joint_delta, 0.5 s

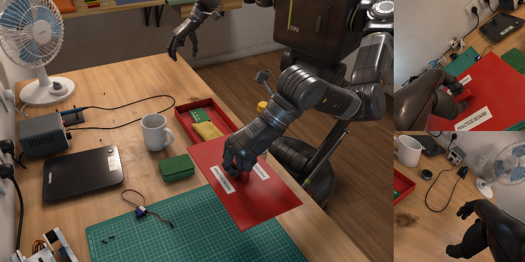R joints 75 81 -67 140 52 -84 76, 397 -316 142, 2 -1 -100, 95 -30 2, 66, tips 15 6 125, 24 87 126, 7 87 125, -10 40 66, -21 39 59. L joints 72 21 -23 63 39 -82 -6, 700 248 168, 3 -1 -100, -95 30 -3, 10, tips 16 -33 124, 23 -59 125, 7 -58 125, -10 -42 56, -22 -41 51. Torso joints 211. Base. Camera 1092 549 677, -51 -58 -64, -75 66 0

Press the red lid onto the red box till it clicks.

R500500500500500500500501t500500500i500500500m500500500r500500500l500500500 L516428458611449410631490t503476491i499511496m499512495r500500500l501501501 B500500500
